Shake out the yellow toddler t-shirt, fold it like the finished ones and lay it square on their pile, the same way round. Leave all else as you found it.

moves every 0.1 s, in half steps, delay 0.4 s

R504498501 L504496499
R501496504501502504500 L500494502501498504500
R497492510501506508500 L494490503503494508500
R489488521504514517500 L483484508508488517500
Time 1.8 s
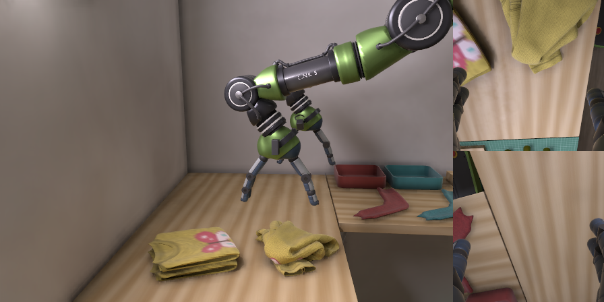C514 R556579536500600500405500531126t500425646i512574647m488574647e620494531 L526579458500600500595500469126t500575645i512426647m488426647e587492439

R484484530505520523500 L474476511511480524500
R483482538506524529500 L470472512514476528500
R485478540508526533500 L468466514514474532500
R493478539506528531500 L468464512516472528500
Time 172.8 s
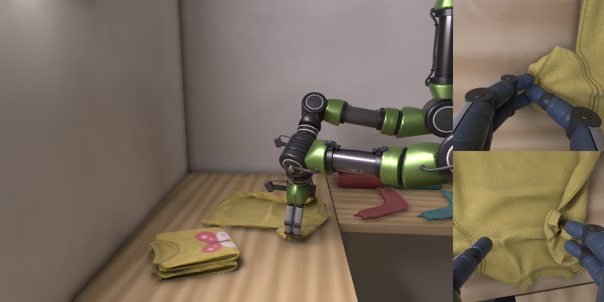C514 R545597536475596510525497597079t500451646i512547647m488547647e646549520 L540616491490599503531500595000t500506645i512497647m488497646e606549418

R432452570505502521500
R427458575505502521500
R425464577507502521500
R432470570506502517500
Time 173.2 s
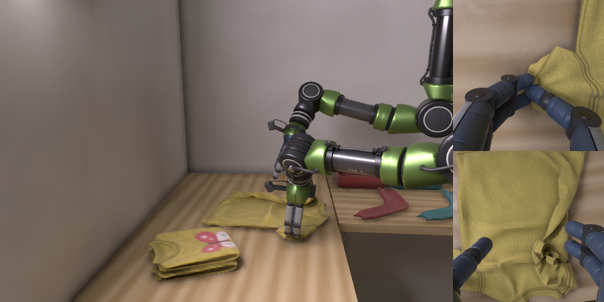C514 R536588545462592511526500596079t500451646i512547647m488547647e642549521 L540616491490599503531500595000t500506645i512497647m488497646e606549418

R444478557506500515500
R463486535
hold
hold
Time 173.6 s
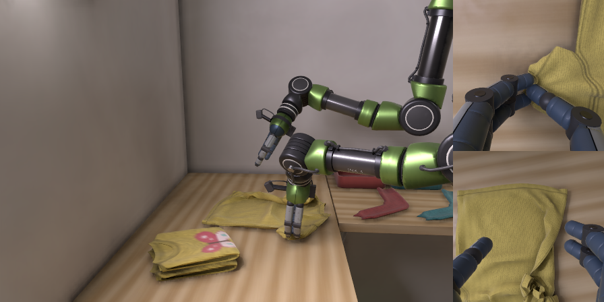C514 R523581558451586514528500596079t500451646i512547647m488547647e630548527 L540616491490599503531500595000t500506645i512497647m488497646e606549418

hold
hold
R513504494498502498500t500504500i500496500m500496500
R526512489499502496500t500512500i500488500m500488500
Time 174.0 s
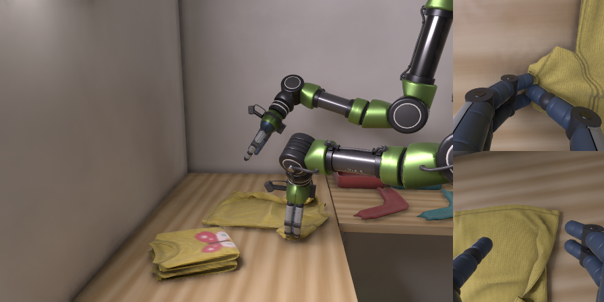C514 R518579563448584515527500596079t500451646i512547647m488547647e627547530 L540616492490599503531500595000t500506645i512497647m488497646e606549418

R545522480497502494500
R558528475497504490500t500511500i500489500m500489500
R569534469496504487500t500508499i500494499m500494499
R573536467496504487500t500503500i500497500m500497500
R573538467496504487500t500509498i500493499m500493499
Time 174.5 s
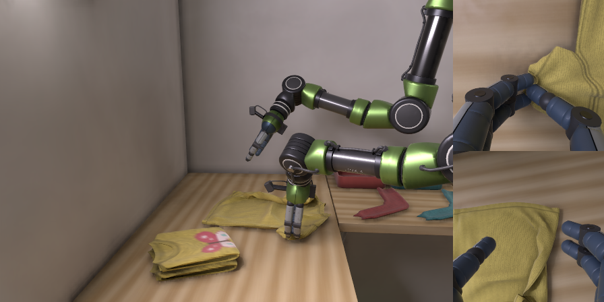C514 R520580562449585515528500596067t500457646i512541647m488541647e628547529 L540616491490599503531500595000t500506645i512497647m488497646e606549418

R573538467496504487500t500500501i500499500m500499500
R573538467496504487500t500499500
R575538468496504487500
R575538468496504487500t500498500
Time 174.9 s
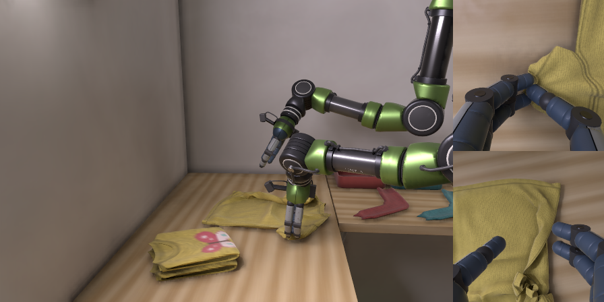C514 R532586557455588514530500595049t500467645i512533646m488533646e637549524 L540616491490599503531500595000t500506645i512497647m488497646e606549418

R573536469496504487500
R562532472496504487500
R549526478497504490500
R532516486
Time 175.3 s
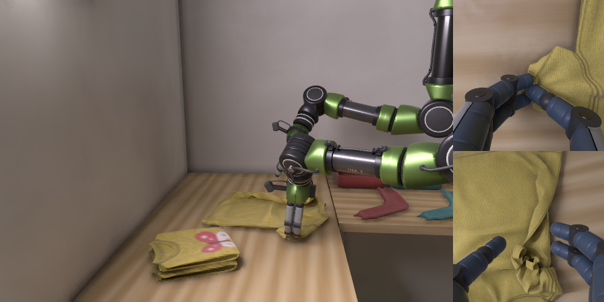C514 R542592553461591513532500595049t500466645i512532646m488532646e643549521 L540616491490599503531500595000t500506645i512497647m488497646e606549418

hold
hold
hold
hold
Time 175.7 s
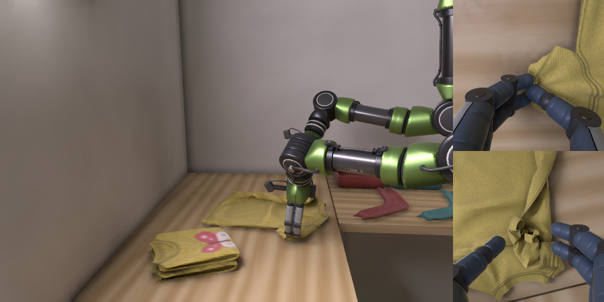C514 R552597548467594512534500594049t500466645i512532646m488532646e651548516 L540616491490599503531500595000t500506645i512497647m488497646e606549418

R502506500499498496500t500504500i500496500m500496500
R502514502495498489500t500510500m500491500
R501524504492496481500t500505500i500496500m500496500
R501532506491496475500t500505500i500496500m500496500
R499534506492496473500t500503500i500496500m500496500
R499534504491496475500i500496500
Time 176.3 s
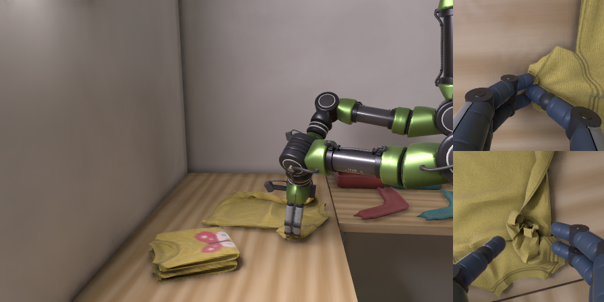C514 R553598548469594512534500594046t500467645i512531646m488531646e651548516 L540616491490599503531500595000t500506645i512497647m488497646e605549418

R500532502493496479500t500501500i500500501m500500501
R502530500494498485500t500507498i500495499m500496499
R502528500497500490500t500501500i500498500m500499500
R502526500497500492500t500505499i500496499m500496499
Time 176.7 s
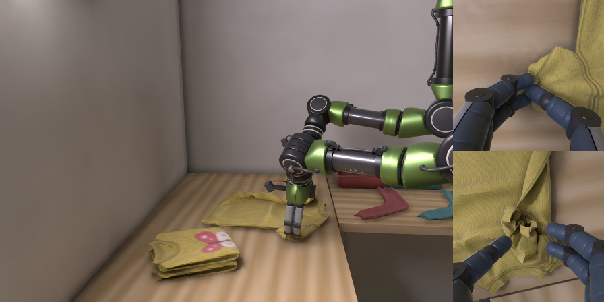C514 R553603549479598508532500595036t500474645i512527646m488526646e646549519 L540616491490599503531500595000t500506645i512497647m488497646e606549418

R500520500t500497501i500500501m500501501
R500514500499500496500t500498501
hold
hold
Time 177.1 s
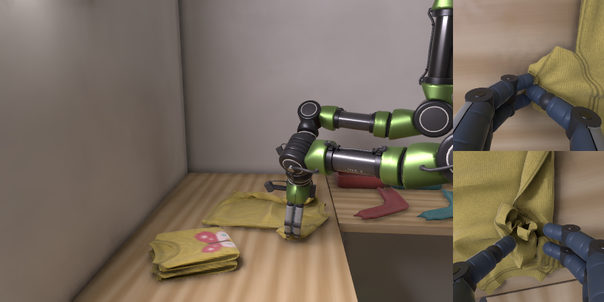C514 R553608549489599504531500595027t500478644i512523646m488522646e641549522 L540616491490599503531500595000t500506645i512497647m488497646e606549418

hold
hold
Rt500506500i500494500m500494500
hold
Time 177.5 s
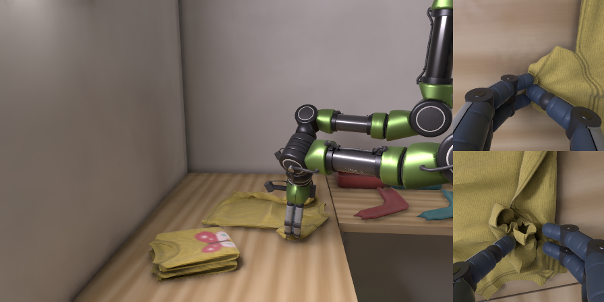C514 R553611549492600503531500595030t500476646i512523647m488523647e639549523 L540616491490599503531500595000t500506645i512497647m488497646e606549418

Ri500494500
Rt500506500i500494500m500494500
Rt500506500i500494500m500494500
Rt500506500i500494500m500494500
Rt500506500i500494500m500494500
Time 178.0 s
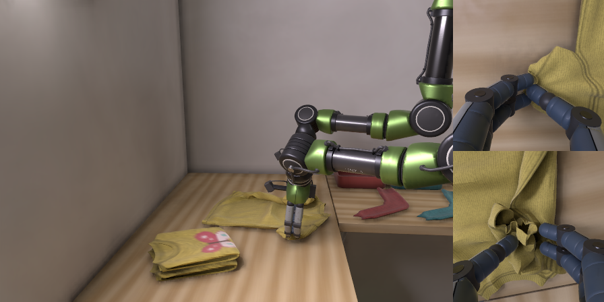C514 R553611549492600503531500595020t500481646i512518647m488518647e639549523 L540616491490599503531500595000t500506645i512497647m488497646e606549418

Rt500506500i500494500m500494500
Rt500506500i500494500m500494500
Rt500506499i500494499m500494499
Rt500506499i500493499m500493499
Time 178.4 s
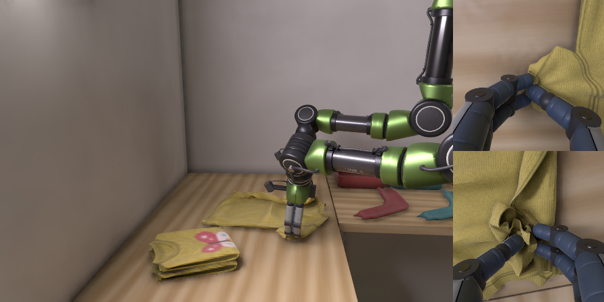C514 R553611549492600503531500595007t500488646i512512647m488512647e639549523 L540616491490599503531500595000t500506645i512497647m488497646e606549418

Rt500506499i500493499m500493499
Rt500501499
Rt500511495i500491496m500491496
Rt500522488i500482491m500482491
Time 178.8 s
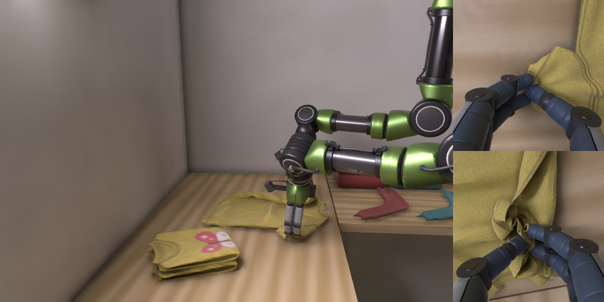C514 R553611549492600503531500595000t500493646i512507647m488507647e639549523 L540616491490599503531500595000t500506645i512497647m488497646e606549418

Rt500532479i500476485m500475485
Rt500532479i500475485
hold
hold
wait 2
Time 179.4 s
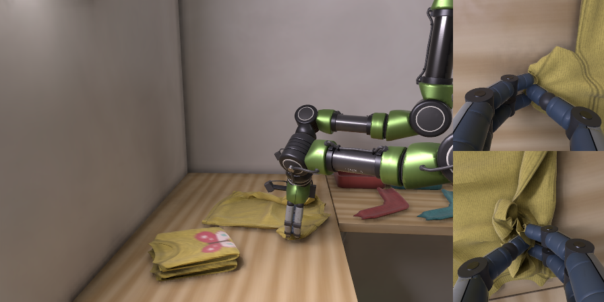C514 R553611549492600503531500595000t500494646i512504647m488504647e639549523 L540616491490599503531500595000t500506645i512497647m488497646e606549418

hold
hold
hold
Lm500521488
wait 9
R501496494502500500500
R501492490504498501500
R500488482506498499500
R501486476508496499500
R502486472510496499500
R502486472512496500500
R502490472512496500500
R502492472512496500500
